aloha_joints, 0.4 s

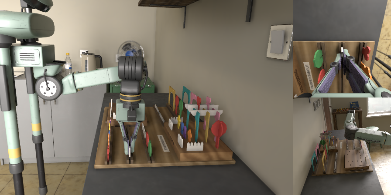R joints 0 101 80 98 77 98 -9, 547 -392 50, 0 0 -100, -100 1 0, 4. Torso joints 601. Base. Camera 501 -1075 386, 13 96 -25, 99 -13 3
[0.007, 1.766, 1.391, 1.709, 1.345, 1.718, -0.164, 0.03, 0.601, 0.000, 0.000, 0.000]

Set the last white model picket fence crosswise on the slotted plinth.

[-0.023, 1.815, 1.332, 1.704, 1.286, 1.766, -0.163, 0.00, 0.601, 0.000, 0.000, 0.000]
